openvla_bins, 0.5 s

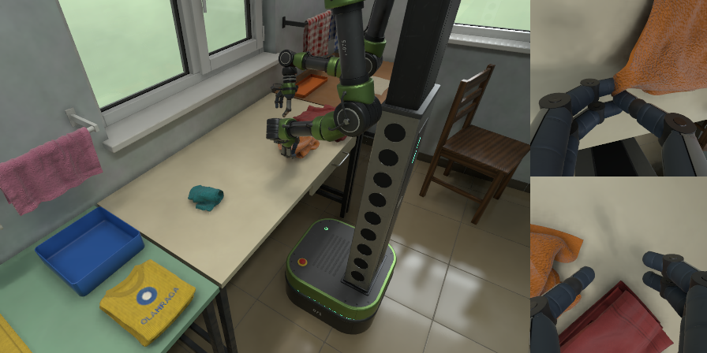R 80 -322 1531, -22 65 73, -33 -75 57, 49, tips 0 -34 146, 12 32 146, -12 32 147. L 115 -98 1356, 16 55 82, 57 -73 38, 0, tips 0 3 141, 12 -8 145, -12 -2 143. Base. Camera 979, -3 -78 -62

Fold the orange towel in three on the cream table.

128 128 128 128 128 128 100 128 128 128 128 128 128 128 128 128 93 130 118 119 158 178 0 128 128 128 128 128 128 128 128 128 128 128 128
